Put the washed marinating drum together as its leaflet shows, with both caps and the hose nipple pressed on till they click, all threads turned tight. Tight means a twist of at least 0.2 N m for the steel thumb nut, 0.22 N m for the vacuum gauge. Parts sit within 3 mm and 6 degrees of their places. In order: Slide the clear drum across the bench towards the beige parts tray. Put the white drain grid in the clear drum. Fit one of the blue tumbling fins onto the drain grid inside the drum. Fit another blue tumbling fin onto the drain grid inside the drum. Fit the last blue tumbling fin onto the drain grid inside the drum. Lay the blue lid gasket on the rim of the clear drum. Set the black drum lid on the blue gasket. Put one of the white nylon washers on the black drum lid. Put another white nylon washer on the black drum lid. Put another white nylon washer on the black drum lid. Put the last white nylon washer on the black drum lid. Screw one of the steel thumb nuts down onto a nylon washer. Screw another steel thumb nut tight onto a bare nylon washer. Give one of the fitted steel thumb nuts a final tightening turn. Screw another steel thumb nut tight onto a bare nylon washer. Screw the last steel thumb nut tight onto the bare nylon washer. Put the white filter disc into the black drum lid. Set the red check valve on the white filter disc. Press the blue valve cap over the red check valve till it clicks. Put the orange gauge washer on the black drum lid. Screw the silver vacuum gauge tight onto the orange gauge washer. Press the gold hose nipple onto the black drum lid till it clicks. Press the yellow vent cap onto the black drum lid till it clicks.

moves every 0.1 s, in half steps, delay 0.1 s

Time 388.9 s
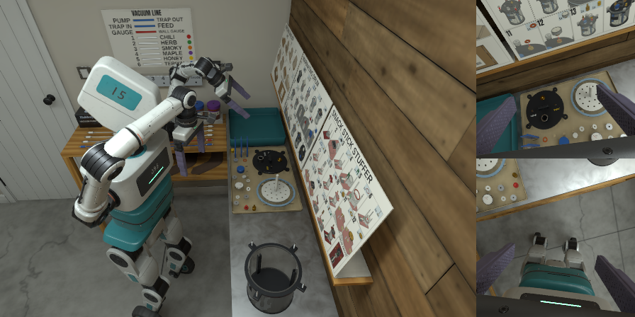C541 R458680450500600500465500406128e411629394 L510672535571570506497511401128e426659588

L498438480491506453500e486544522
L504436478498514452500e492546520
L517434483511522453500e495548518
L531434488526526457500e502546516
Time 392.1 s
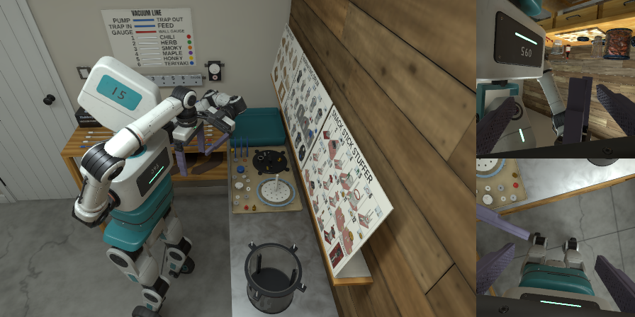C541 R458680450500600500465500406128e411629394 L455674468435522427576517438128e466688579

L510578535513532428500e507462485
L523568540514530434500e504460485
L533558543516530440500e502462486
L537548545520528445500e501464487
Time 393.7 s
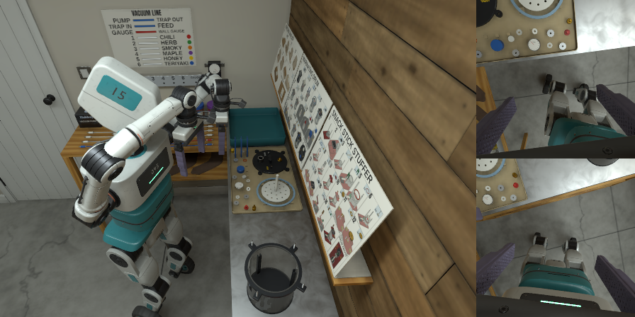C541 R458680450500600500465500406128e411629394 L480700503496600496506497400128e464662572

L507496510505502497500
hold
hold
hold
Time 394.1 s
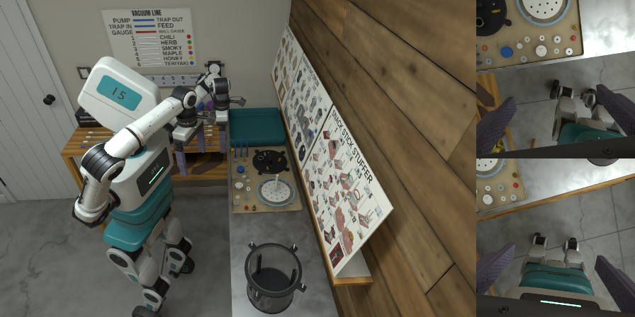C541 R458680450500600500465500406128e411629394 L482699505499600500504500400128e463661572

B500500496
B500500485
B500500470
L500500497 B500500456
B500500445
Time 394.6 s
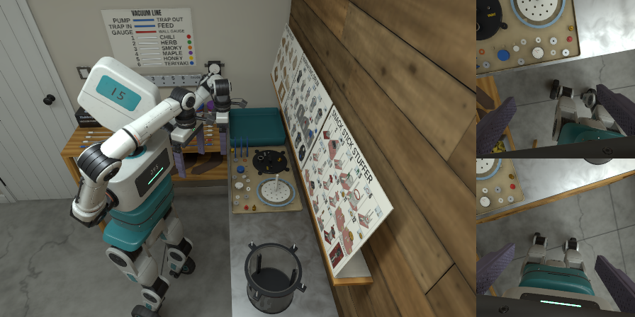C541 R457680447500600500461500408128e407629393 L484699501499600500500500400128e468661568

R499500498 B500500436
R499500498 B500500431
B500500429
B500500431
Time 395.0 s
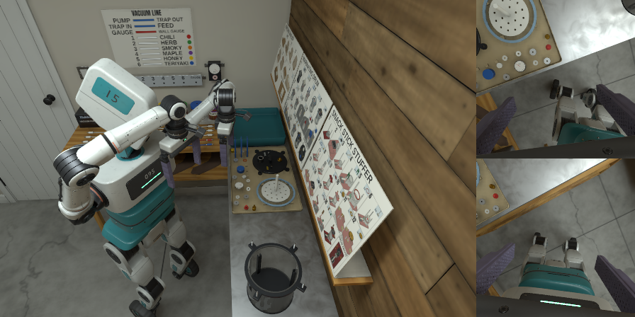C541 R451680433500600500444500417128e393629389 L488699481499600500481500402128e485661550

L500500500499500498500 B500500436
B500500444
B500500454
B500500467
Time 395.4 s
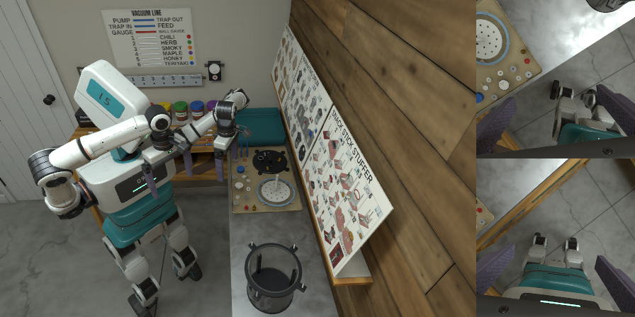C541 R443680420500600500429500430128e377629389 L488699460500600500462500408128e499661528

B500500482
R501500502 B503500495
L501500504 B514500501
B529500501
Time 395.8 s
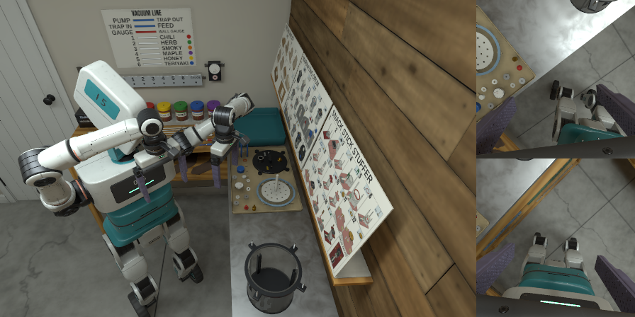C541 R440680416500600500424500435128e372629389 L488699453500600500456500410128e503661520

B543500500
B551500499
L502502496 B553500500
B549500500
